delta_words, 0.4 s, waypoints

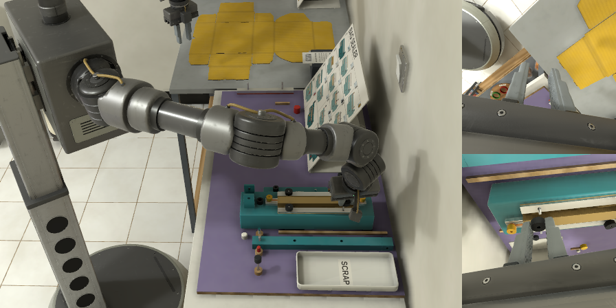R 236 1047 1020, -4 90 43, -100 0 -9, 19. L -220 987 1784, 0 100 0, 82 0 58, 28. Base. Camera 1973, -4 65 76, 100 6 0

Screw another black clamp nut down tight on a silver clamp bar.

R left 2 down 3 near 3 tipaway 0 close 19 L down 1 away 1 B500500500
